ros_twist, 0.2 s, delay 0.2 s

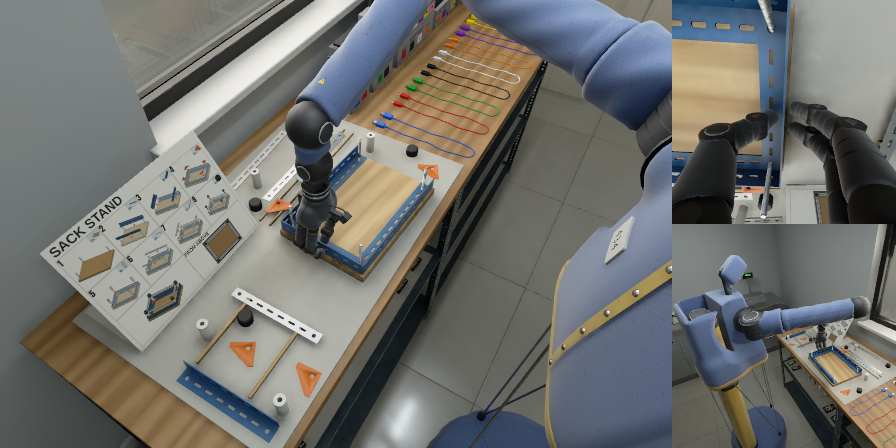R 670 -199 62, 0 0 -100, 27 96 0, 13, tips 0 -19 176, 15 16 177, -15 17 178. Base. Camera 369 443 987, 24 -59 -77, -94 -35 -2

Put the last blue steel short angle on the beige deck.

twist: {linear: {x: 0.000, y: 0.031, z: 0.097}, angular: {x: 0.00, y: 0.00, z: 0.00}}
gripper: {position: 0.021}
thumb: {thumb_x: 0.000, thumb_y: 0.000, thumb_z: 0.000}
index: {index_x: 0.000, index_y: 0.000, index_z: 0.000}
middle: {middle_x: 0.000, middle_y: 0.000, middle_z: 0.000}
cmd_vel: {linear: {x: 0.000, y: 0.000}, angular: {z: 0.00}}
